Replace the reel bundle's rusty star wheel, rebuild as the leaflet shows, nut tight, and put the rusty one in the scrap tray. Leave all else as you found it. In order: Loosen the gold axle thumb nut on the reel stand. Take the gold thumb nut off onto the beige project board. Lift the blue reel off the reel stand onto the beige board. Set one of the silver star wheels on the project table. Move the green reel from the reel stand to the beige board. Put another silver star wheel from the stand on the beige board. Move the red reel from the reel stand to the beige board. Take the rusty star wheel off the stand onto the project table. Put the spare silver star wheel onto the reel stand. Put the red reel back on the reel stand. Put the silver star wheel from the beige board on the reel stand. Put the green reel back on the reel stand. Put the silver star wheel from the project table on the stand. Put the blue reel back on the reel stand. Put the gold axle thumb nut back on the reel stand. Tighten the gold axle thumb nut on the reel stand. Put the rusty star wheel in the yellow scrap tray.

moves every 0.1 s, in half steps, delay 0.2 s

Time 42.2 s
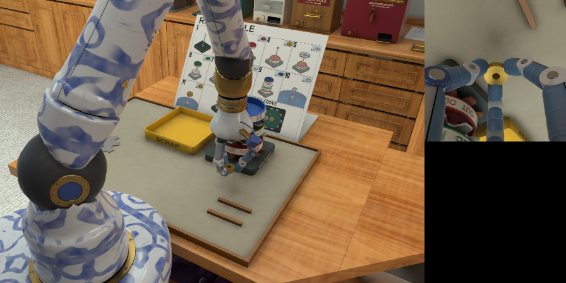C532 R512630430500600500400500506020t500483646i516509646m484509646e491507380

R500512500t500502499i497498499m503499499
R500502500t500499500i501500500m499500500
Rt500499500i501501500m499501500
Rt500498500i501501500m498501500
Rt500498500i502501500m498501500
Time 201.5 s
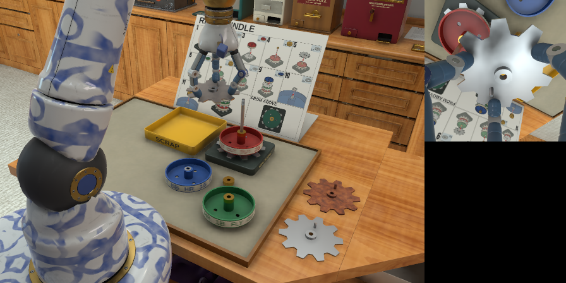C532 R507591459499600501410499544076t500465646i545525647m455525647e476503388

R532530502
R513526500
R501516497501500497500
hold
hold
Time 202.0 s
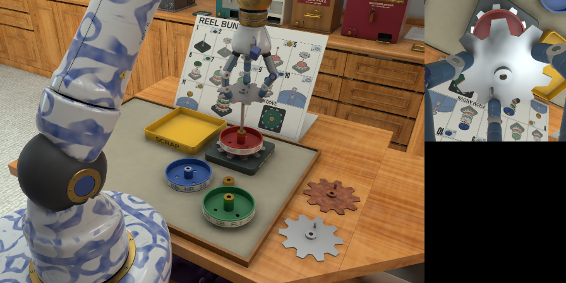C532 R522594459499600500413499550076t500465646i545525647m454525647e483508392

hold
R500504500
R500508500
R500510500
R500508500
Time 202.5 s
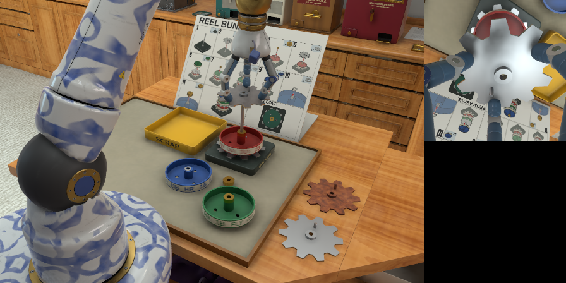C532 R522596459500600501413500550076t500465646i545525647m454525647e483508392

R500508500
R500508500
R500504500501500502500
hold
hold
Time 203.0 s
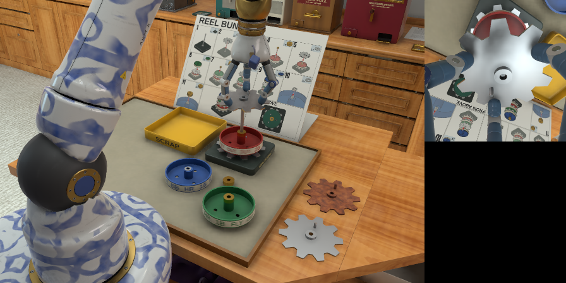C532 R522598459500600501413500550076t500465646i545525647m454525647e484509392

hold
R502504499503500503500
R505508496505500509500
R505508496505500509500
R504508499504500507500
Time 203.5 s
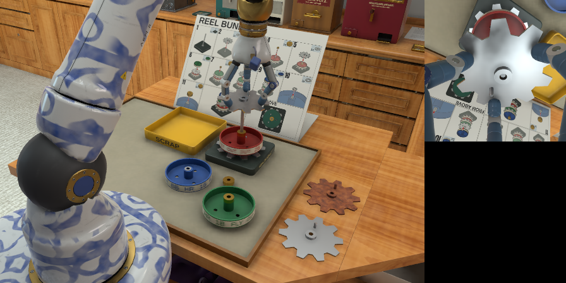C532 R522599459498600502413497550076t500465646i545525647m454525647e484509392

R502510499
R502510499
R500508500499500496500
R498506501496500493500
R496504501495500491500
